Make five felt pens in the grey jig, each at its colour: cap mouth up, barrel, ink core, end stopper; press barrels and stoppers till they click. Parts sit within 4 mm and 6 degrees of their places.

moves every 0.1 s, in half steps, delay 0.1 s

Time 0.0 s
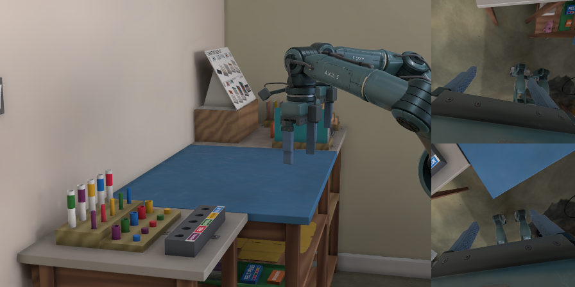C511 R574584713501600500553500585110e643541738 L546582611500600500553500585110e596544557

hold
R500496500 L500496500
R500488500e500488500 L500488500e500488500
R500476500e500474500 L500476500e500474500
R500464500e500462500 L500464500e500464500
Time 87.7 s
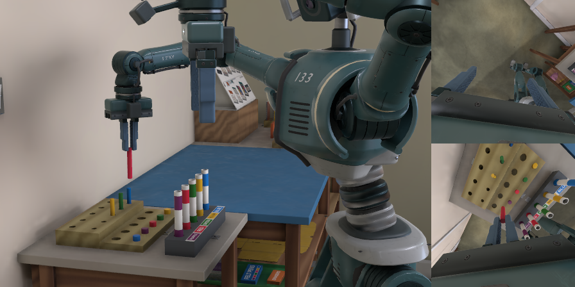C511 R448585657500600500586500550011e503524705 L495538481500600500487500599110e567499469

R611488470
R611498470
R607508471e535510523
R582518478e525508516
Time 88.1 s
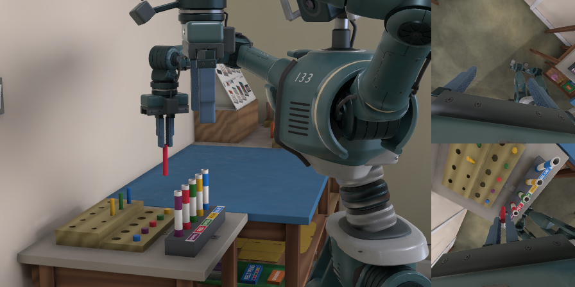C511 R471582651500600500586500550011e513526712 L495537481500600500487500599110e567499470

R552524486
R525516493
hold
hold
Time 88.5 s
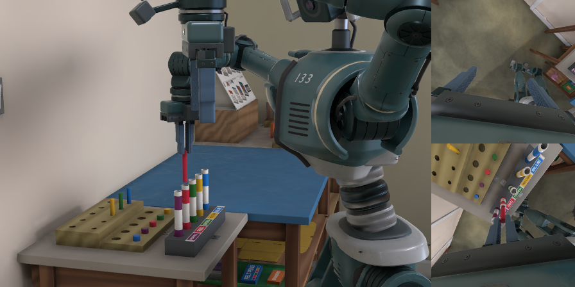C511 R481586649500600500587500550011e517528714 L495537481500600500487500599110e567500470

R500502500
hold
R499508498
R499516498
R499530498
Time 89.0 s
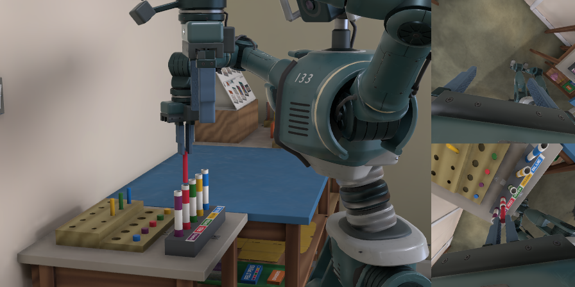C511 R481586649501600500587500550011e517528714 L495537481500600500487500599110e567500470

R500544500
R500564500
R500576500
R500568500
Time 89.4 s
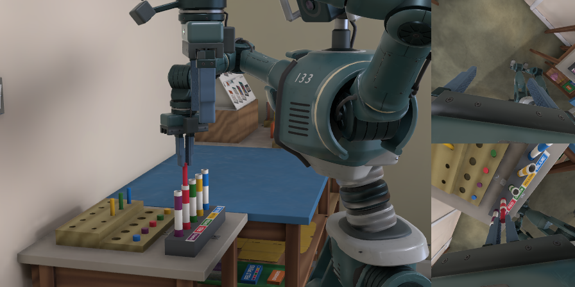C511 R480596648501600500587499550011e515530714 L495537481500600500487500599110e567500470

R500546500
R500522500
R500506500
hold
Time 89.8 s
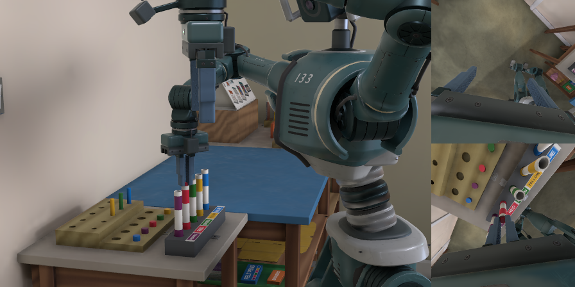C511 R481606648501600500587499550011e513533713 L495537481500600500487500599110e567500470

hold
R500500500500500500510
R500500500500500500508
hold
hold
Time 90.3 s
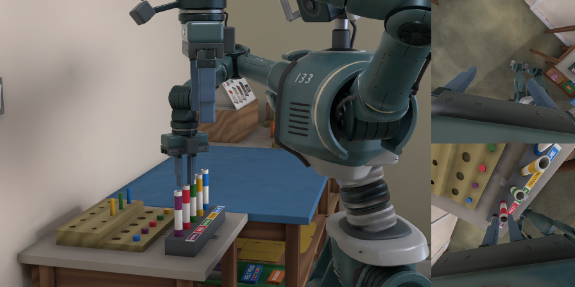C511 R480606648501600500587500550019e513533713 L495537481500600500487500599110e567500470

hold
hold
R483486514500500500507
R466476532
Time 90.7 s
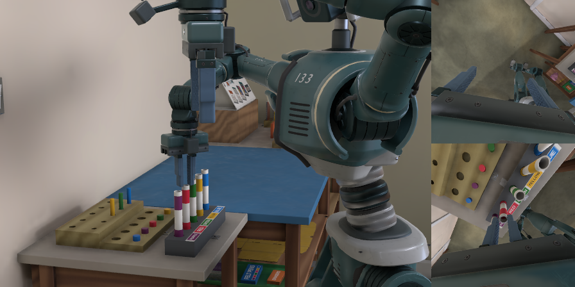C511 R480606648501600500587500550019e513533713 L495537481500600500487500599110e567500470

R443484552
R428502566
R422514573
R420520572
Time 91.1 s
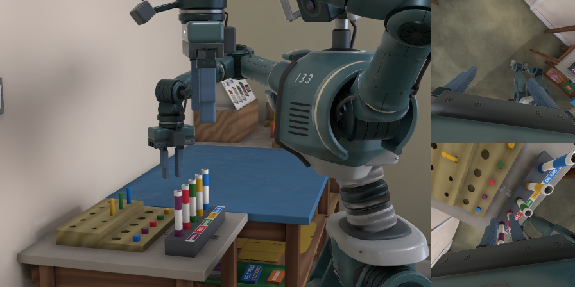C511 R470604658501600499587500550026e516534715 L495537481500600500487500599110e567500470

R420526572e484496491
R423530571
R421532570
R423536569
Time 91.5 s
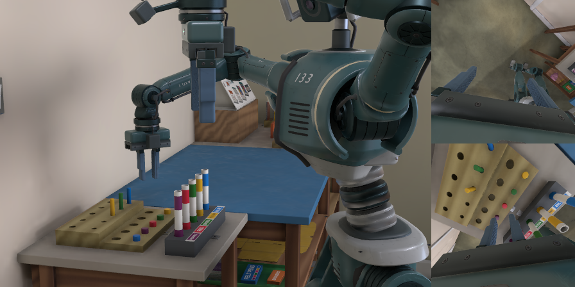C511 R453609673501600499587500550026e513535714 L495537481500600500487500599110e567499470

R424540567
R432542561
R449540545
R469532528
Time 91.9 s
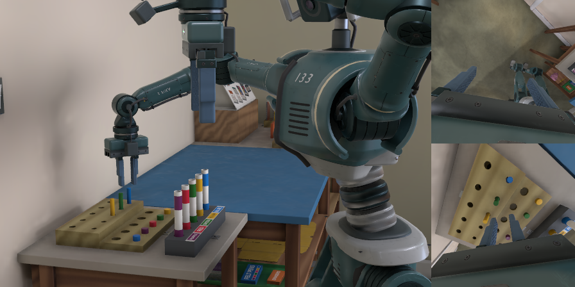C511 R437617688501600499587499550026e505537708 L495537481500600500487500599110e567499470

R486518513
R495506503
hold
hold
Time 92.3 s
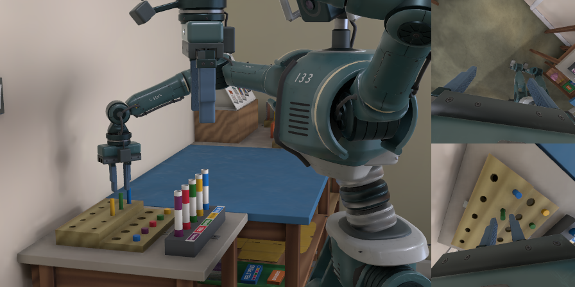C511 R433621691501600499587500550026e501540706 L495537481500600500487500599110e567499470

R501512498
R501520498
R501520498
R498510499500500500482
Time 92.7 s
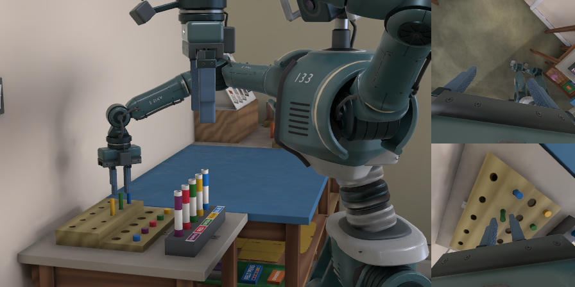C511 R433624691501600499587500550026e501540706 L495537481500600500487500599110e567499470

R500502500
R500498500
hold
hold
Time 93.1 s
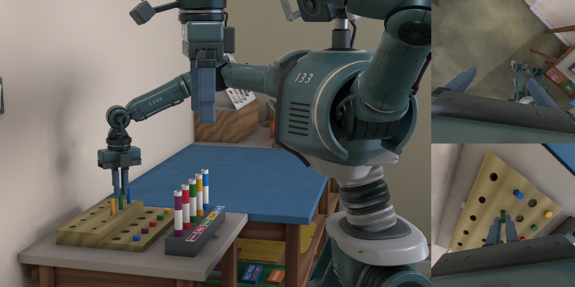C511 R433624691501600499587500550011e501541705 L495537481500600500487500599110e567499470

hold
R500500500500500500496
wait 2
R500470500
R500436500
R503406497e519464512
R512392495e523456513
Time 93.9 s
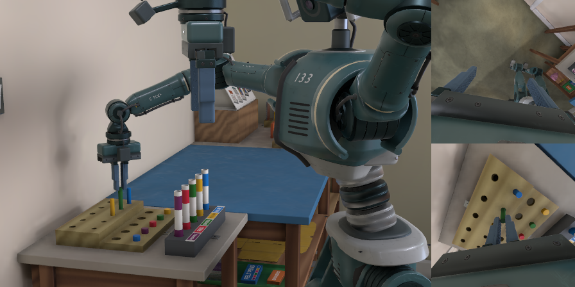C511 R433618691501600499587500550011e502539706 L495537481500600500487500599110e567499470

R530394484e536464521
R552406472e546476528
R572424461
R583438453
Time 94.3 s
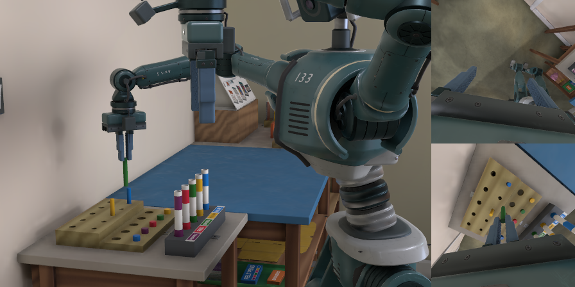C511 R439597688500600499587500550011e510531711 L495537481500600500487500599110e567499469

R590450449
R596460445
R598470443
R600480444
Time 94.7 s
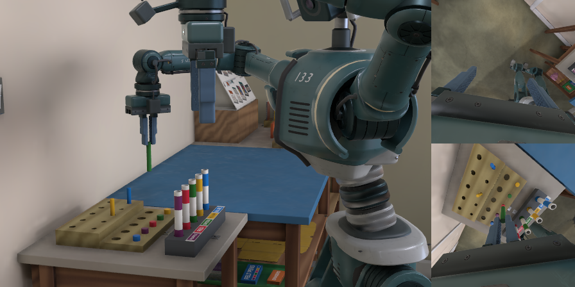C511 R457585677500600500586500550011e521532717 L495538481500600500487500599110e567499469

R602492443
R598504443
R573516459
R545524474
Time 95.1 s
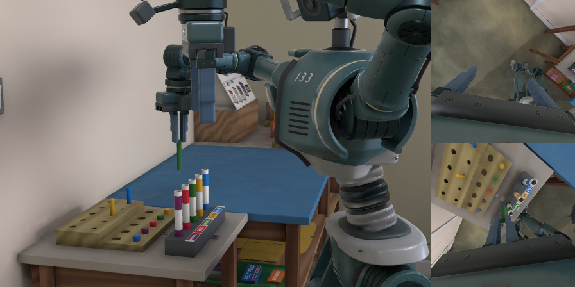C511 R478583666500600500586500550011e529536721 L495537481500600500487500599110e567499469

R520520487
hold
hold
hold
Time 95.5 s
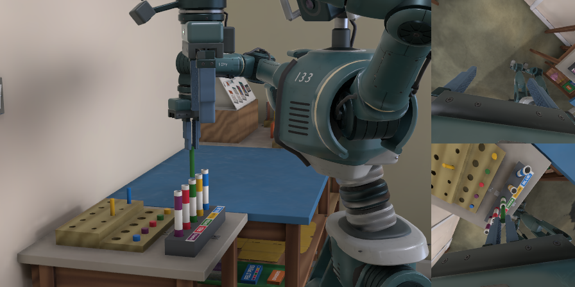C511 R484586662501600500586499550011e530538721 L495537481500600500487500599110e567499469

R500508500
R500518500
R501532498
R500544500
R500564500
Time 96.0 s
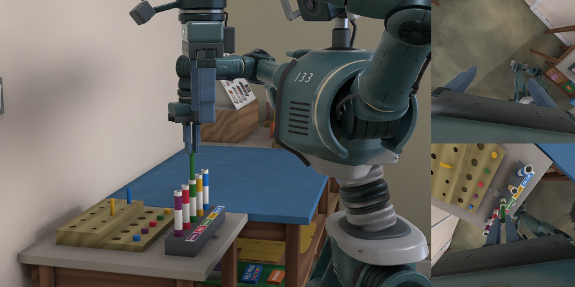C511 R484589662501600500586499550011e530539721 L495537481500600500487500599110e567499469

R500576500
R500566500
R500544500500500500500
R500522500
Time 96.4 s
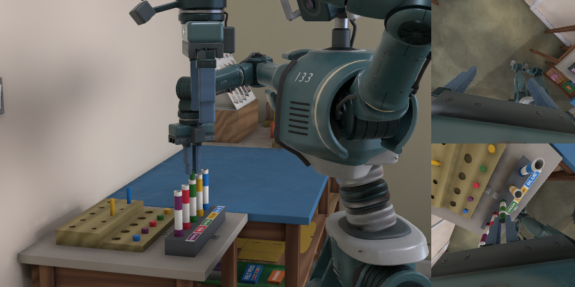C511 R484603662501600500586499550011e530541721 L495537481500600500487500599110e567499469

hold
hold
R500500500500500500510
R500500500500500500508
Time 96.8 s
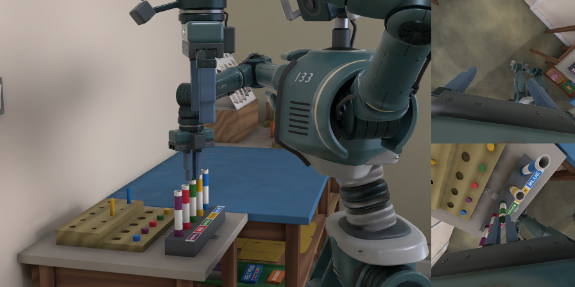C511 R484606662501600500587499550011e529541721 L495537481500600500487500599110e567499469

hold
hold
hold
hold
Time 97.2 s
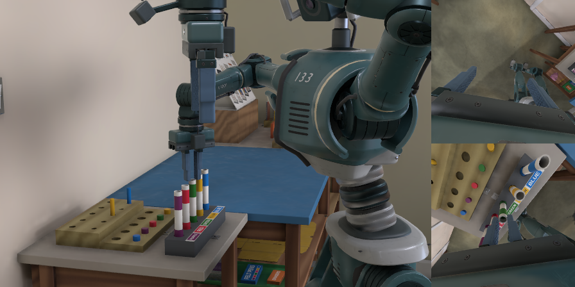C511 R484606662501600500587499550019e529541721 L495537481500600500487500599110e567499469

R475488507500500500507
R448478514
R418486522
R400506527e448476478
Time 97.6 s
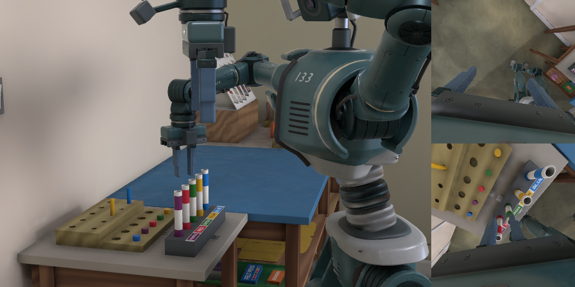C511 R477603664501600500587499550026e527540720 L495537481500600500487500599110e567499469

R391520530e440474472
R389526530
R392534528
R395540530
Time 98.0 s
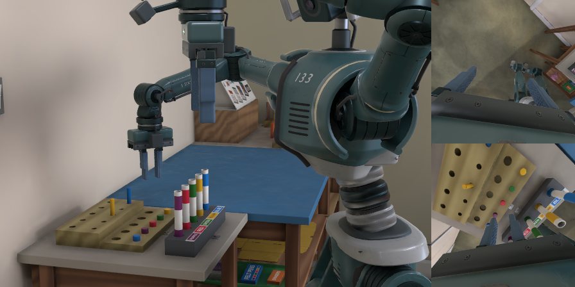C511 R455608670502600500587499550026e514535714 L495537481500600500487500599110e567499470

R395546530
R402548527
R425546520
R453538511
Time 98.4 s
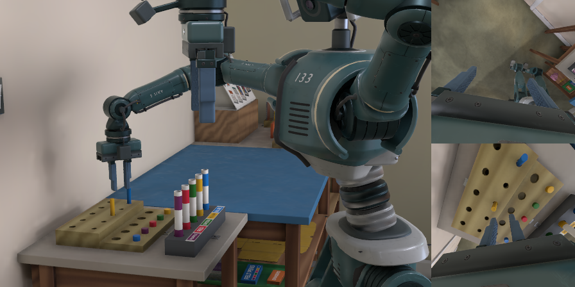C511 R434617676502600499587499550026e500537704 L495537481500600500487500599110e567499470

R477522506
hold
R500502500
hold
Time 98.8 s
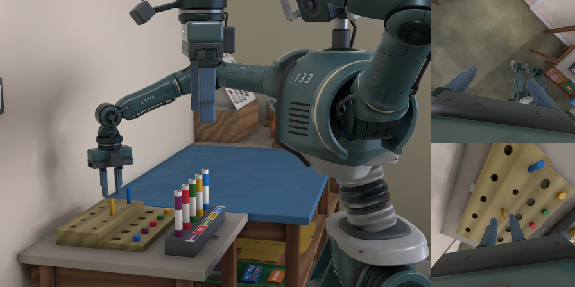C511 R429621677501600499587499550026e495540700 L495537481500600500487500599110e567499470

hold
hold
R502510501
R502520501
R502520501
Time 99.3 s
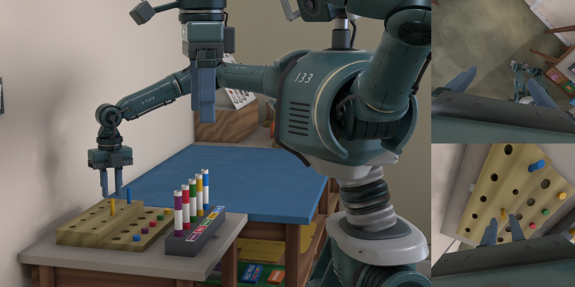C511 R430622677501600500587499550026e495540700 L495537481500600500487500599110e567499470

R500510500500500500482
hold
hold
hold
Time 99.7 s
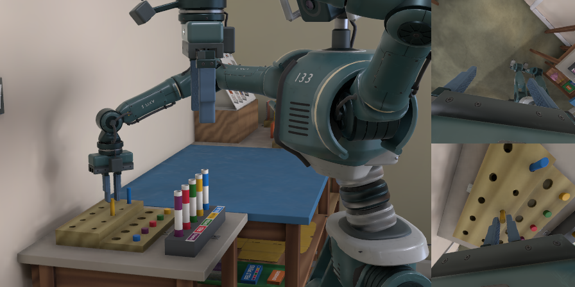C511 R430625677501600500587499550012e495542700 L495537481500600500487500599110e567499470

R500468500e505480504
R500434500500500500496e510464507
R502404501
R513396500
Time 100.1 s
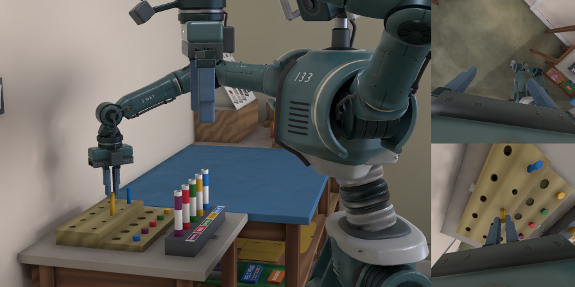C511 R430618677501600500587499550011e496538701 L495537481500600500487500599110e567499469

R535396500
R559406499
R582422499
R596436499
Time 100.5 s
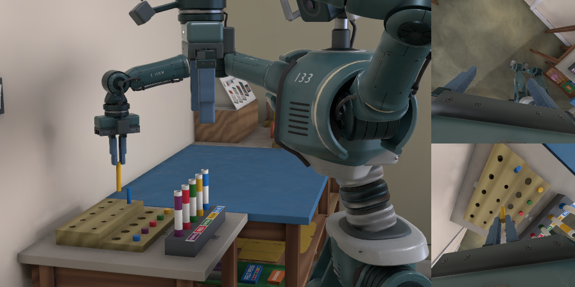C511 R436597677501600500587500550011e504531707 L495538481500600500487500599110e567499470

R604450500
R609460499
R613472498
R613480498
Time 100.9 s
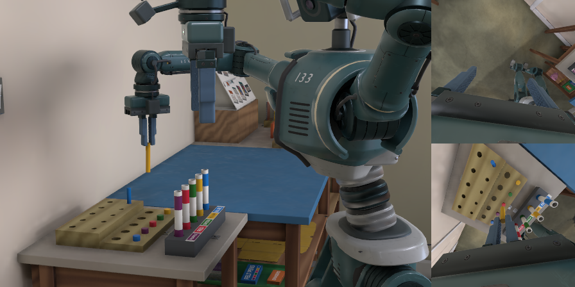C511 R458585677500600500587500550011e521533717 L495537481500600500487500599110e567499470

R616492497
R611504497
R586518498
R552526499
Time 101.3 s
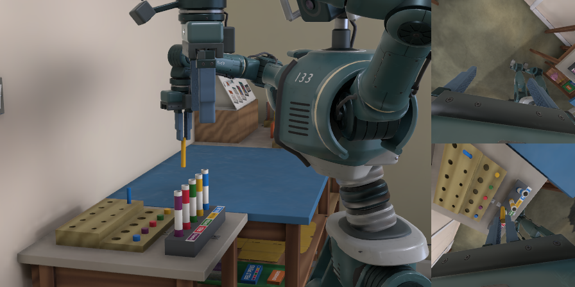C511 R481583676500600500586500550011e537543723 L495537481500600500487500599110e567499470

R523520500
hold
hold
hold
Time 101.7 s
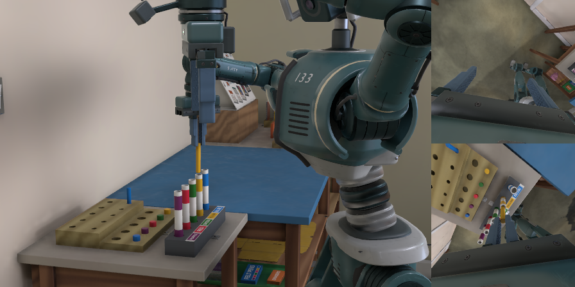C511 R488586676501600500586499550011e543547724 L495537481500600500487500599110e567499470

R500502500499500498500
R500506500499500496500
R500508500
R498512499
R500526500
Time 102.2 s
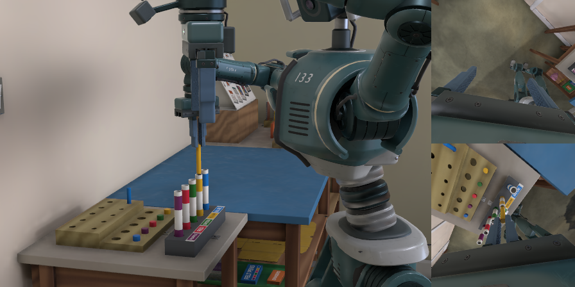C511 R488587676503600499586497550011e543547724 L495537481500600500487500599110e567499470

R500542500
R500562500e509514498
R500574500
R500564500
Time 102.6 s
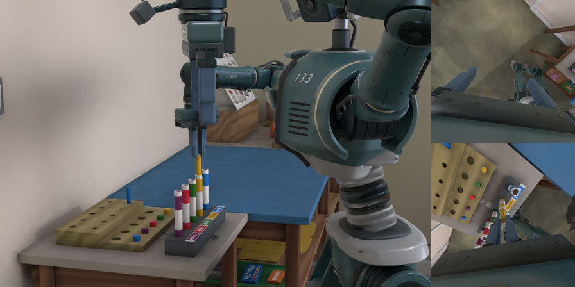C511 R488596676503600499586497550011e544548724 L495538481500600500487500599110e567500470

R502546501
R500522500
R500506500
hold
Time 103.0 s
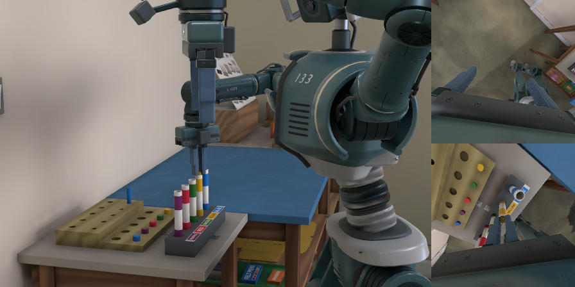C511 R488606676503600499586498550011e544549724 L495537481500600500487500599110e567500470

hold
R500500500500500500510
R500500500500500500508
hold
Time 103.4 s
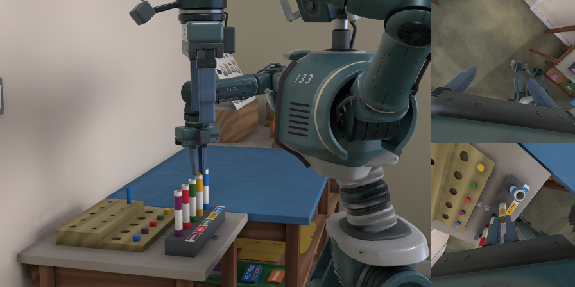C511 R488606676503600499586498550016e545549724 L495537481500600500487500599110e567500470

hold
hold
hold
R485488508500500500507
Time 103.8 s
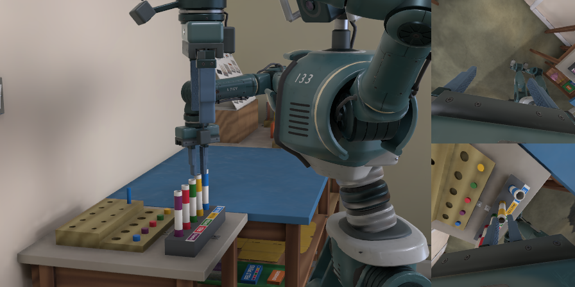C511 R488606676503600499586498550019e545549724 L495537481500600500487500599110e567500470

R465478519
R438484534
R420500545
R412514549
